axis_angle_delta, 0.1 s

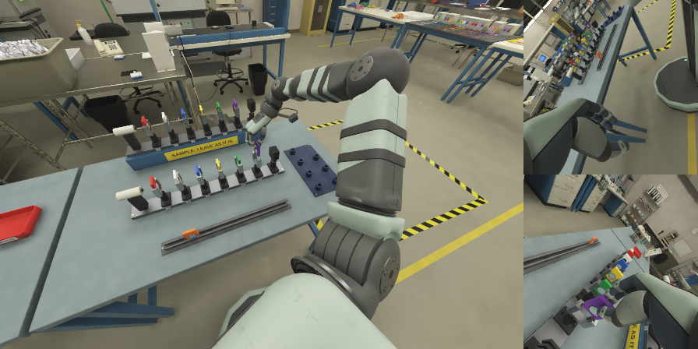R 493 -359 177, -2 2 -100, 28 96 1, 4, tips 13 31 105, 20 47 105, 6 48 105, -8 36 47. L 197 481 159, -8 9 -99, -61 79 12, 30, tips 13 -18 104, 17 -60 105, 3 -60 105, -11 -61 103. Base. Head -41 50. Camera 111 -50 601, 48 -42 -77, -66 -75 0

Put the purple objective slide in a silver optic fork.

right position: 0.1 0.1 -0.3; rotation: -0.35 -0.67 -0.66 2.7; gripper: 0.0; thumb: 0.1 0.8 -0.3; index: -0.1 -0.5 -0.2; middle: -0.1 -0.4 -0.2; ring: 0.0 0.0 0.0
left position: 0.0 0.0 0.0; gripper: 2.9; thumb: -0.1 0.0 0.0; index: 0.0 0.0 0.0; middle: 0.0 0.0 0.0; ring: 0.0 0.0 0.0
base: 0.0 0.0 0.0
